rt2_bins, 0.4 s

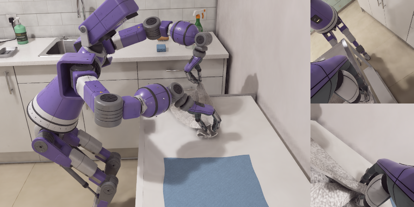R 591 -287 36, 24 -4 -97, 97 0 24, 21, tips 15 33 124, 21 69 125, 4 69 125, -13 67 122. L 593 106 85, 37 0 -93, 93 0 37, 2, tips 14 -32 126, 19 -48 125, 3 -49 126, -13 -46 122. Camera 375 -1399 712, 0 89 -45, 100 -2 -3

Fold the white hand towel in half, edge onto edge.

0 139 128 127 128 128 128 132 128 127 128 128 129 128 128 129 129 128 132 128 128 128 128 128 128 128 255 128 128 128 128 128 128 128 128 128 128 128 128
